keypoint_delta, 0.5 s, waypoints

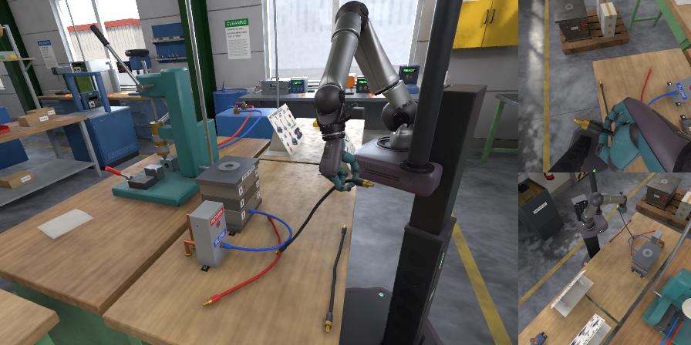R 235 353 649, 64 77 1, -67 56 -49, 0, tips 18 34 107, 19 54 108, 6 45 63, -10 43 56, -22 42 51. Base. Camera 664, -3 42 91, 100 6 0

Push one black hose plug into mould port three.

R445421579523458418523464430t503523485i505479484m500499501r500500500l501499501 B500500500
